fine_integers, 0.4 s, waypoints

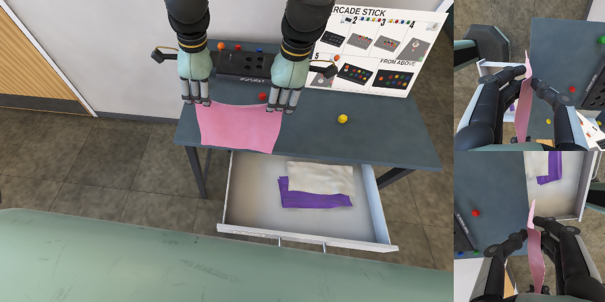R 524 -69 1056, 0 1 -100, -100 0 0, 0, tips 0 -11 145, 23 15 146, 0 7 145, -23 14 146. L 523 136 1054, 0 0 -100, 100 0 0, 0, tips 0 10 145, 23 -14 146, 0 -7 145, -23 -14 146. Base. Head 8 60. Camera 122 10 1477, 49 7 -87, 14 -99 0
52365,-6885,105612,-22106,22190,56,0,0,-1062,14492,2303,1461,14643,0,679,14525,-2303,1409,14632,52287,13595,105359,22243,22158,-38,0,0,1036,14500,2303,-1424,14625,0,-684,14523,-2303,-1443,14623,0,0,0,1388,10447

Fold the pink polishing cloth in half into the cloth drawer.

48819,-12081,105313,-21986,22052,-196,0,0,-828,14369,2303,1470,14638,0,336,14334,-2303,1446,14638,48764,8514,105089,22256,22160,-87,0,0,832,14422,2303,-1459,14616,0,-363,14363,-2303,-1304,14633,7,-22,-2,1374,10423
